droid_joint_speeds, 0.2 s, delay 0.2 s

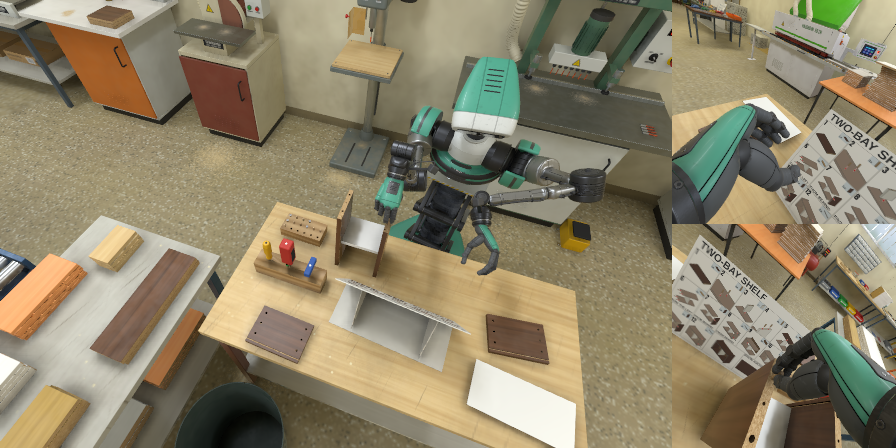R joints 89 -21 11 77 164 111 168, 642 -102 337, 7 2 -100, 98 21 7, 0, tips 15 39 124, 24 52 126, 6 53 125, -10 41 62, -21 40 56. L joints 146 41 -124 115 -127 85 -14, 622 195 276, 80 -15 -58, -24 -97 -9, 42, tips 15 -18 124, 21 -75 126, 3 -75 125, -13 -76 122, -28 -78 109. Torso joints 175. Base. Camera 1331 88 1209, -52 -30 -80, -53 85 3

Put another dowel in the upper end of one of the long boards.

[-0.01, 0.00, 0.00, 0.02, 0.00, 0.00, -0.01, 1.00, 0.000, 0.000, 0.000, 0.000, 0.000, 0.000, 0.000, 0.000, 0.000, 0.000, 0.000, 0.000, 0.000, 0.000, 0.000, 0.00, 0.00, 0.00, 0.00, 0.00, 0.00, 0.00, 0.56, 0.000, 0.000, 0.000, 0.000, 0.000, 0.000, 0.000, 0.000, 0.000, 0.000, 0.000, 0.000, 0.000, 0.000, 0.000, 0.000, 0.000, 0.000, 0.00]
